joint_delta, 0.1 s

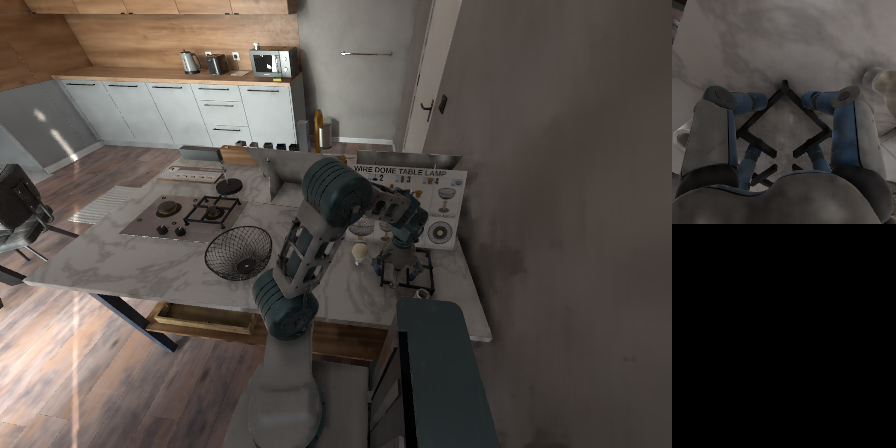R joints 79 59 23 110 0 47 -44, -184 -407 896, 0 0 -100, -8 -100 0, 82, tips 0 -42 156, 44 0 157, 0 60 158, -58 0 157. Torso joints 588. Base. Head -83 43. Camera -50 81 1565, 9 -72 -68, -99 -12 0

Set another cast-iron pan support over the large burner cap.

R499500490498502510500485t500521492i467500487m500462491r537500491 B500500500 E501500
